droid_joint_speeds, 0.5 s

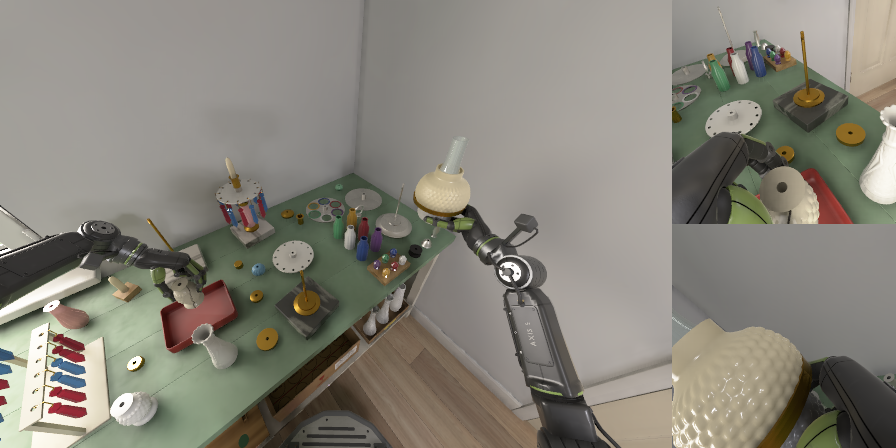R joints 8 27 6 110 -126 37 -116, 563 -252 291, 56 82 -11, 83 -56 0, 72, tips 14 5 124, 23 91 125, 6 93 125, -10 43 56, -22 41 51. L joints 71 68 -93 65 138 -77 -69, 414 401 131, -37 -22 -90, -50 87 -1, 45, tips 15 -17 125, 24 -76 125, 7 -77 126, -10 -42 56, -22 -42 51. Torso joints 452. Base. Head 1 43. Camera 107 2 666, 73 1 -68, 1 -100 0

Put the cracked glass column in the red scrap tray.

[0.00, 0.00, 0.00, 0.00, 0.00, 0.00, 0.00, 0.41, 0.000, 0.000, 0.000, 0.000, 0.000, 0.000, 0.000, 0.000, 0.000, 0.000, 0.000, 0.000, 0.000, 0.000, 0.000, -0.04, -0.08, -0.12, -0.11, 0.09, 0.07, -0.14, 0.69, 0.000, 0.000, 0.000, 0.000, 0.000, 0.000, 0.000, 0.000, 0.000, 0.000, 0.000, 0.000, 0.000, 0.000, 0.000, 0.002, 0.000, 0.000, 0.000, 0.00, 0.00]
